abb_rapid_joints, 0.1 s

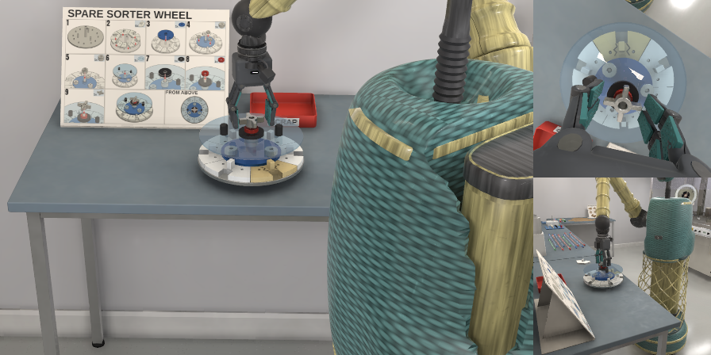R joints 141 12 18 105 -31 -44 57, 732 -160 132, -1 -1 -100, 43 90 -1, 68. Torso joints 619. Base. Camera -723 932 958, 69 -54 -47, -61 -79 2
MoveAbsJ [140.7,12.5,18.4,104.9,-31.5,-44.2,56.5], vmax, fine, tool0;
g_MoveTo 67.8;
Set_torso [618.7];
Set_base [0.0,0.0,0.0];

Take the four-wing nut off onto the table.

MoveAbsJ [142.2,7.4,13.5,104.8,-21.5,-41.8,75.5], vmax, fine, tool0;
Set_torso [617.5];
